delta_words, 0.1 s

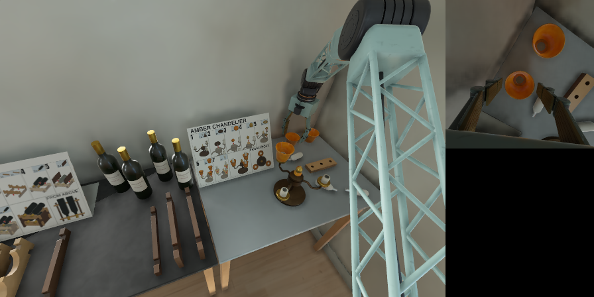R 419 697 845, 0 100 -1, 68 0 -73, 102. Base. Camera 780, 0 69 72, 100 0 0

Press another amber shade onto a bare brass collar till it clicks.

R down 7 away 1 tipaway 0 B500500500
